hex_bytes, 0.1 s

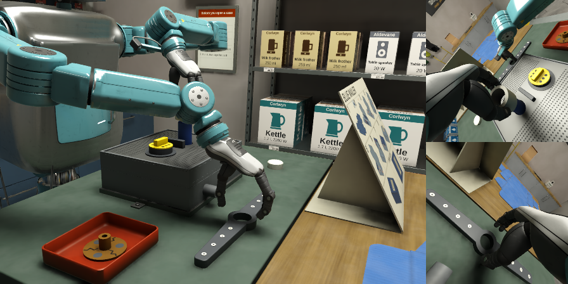R 65 306 651, 0 100 0, 89 0 -46, 71, tips 15 4 124, 24 90 125, 6 90 125. L -65 150 892, 0 100 0, -74 0 68, 45, tips 15 -17 124, 24 -76 125, 7 -77 125. Base. Camera 348, 1 26 96, 100 -3 0

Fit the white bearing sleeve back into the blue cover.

80C80483480080081C42080080080080080080080080080080D7F380D800800800AF3800800800800800800800800800800800800
